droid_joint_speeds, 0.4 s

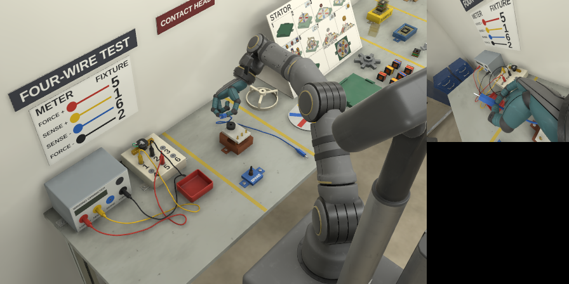R joints 39 45 18 64 33 97 -26, 475 -70 205, -62 62 -48, 79 47 -40, 0, tips 15 30 90, 16 45 92, 6 37 54. Torso joints 503. Base. Camera -186 640 1130, 49 -49 -72, -71 -70 -1

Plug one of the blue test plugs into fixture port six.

[-0.10, -0.17, -0.07, 0.42, 0.47, -0.38, 1.20, 1.00, 0.000, 0.000, 0.000, 0.000, 0.000, 0.000, 0.000, 0.000, 0.000, 0.000, 0.000, 0.000, 0.000]
